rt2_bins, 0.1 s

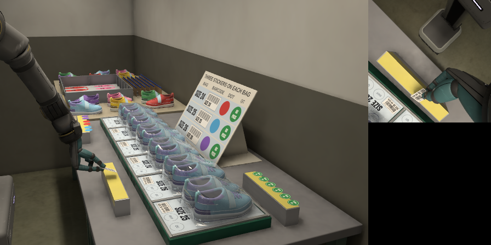R 409 181 56, 87 -3 -50, -50 2 -87, 0, tips 12 35 105, 14 44 106, 6 37 54. Base. Camera 274 -821 505, 35 89 -30, 93 -36 1

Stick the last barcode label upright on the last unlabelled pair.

0 131 131 133 127 131 104 255 128 126 129 128 130 129 128 127 128 128 128 128
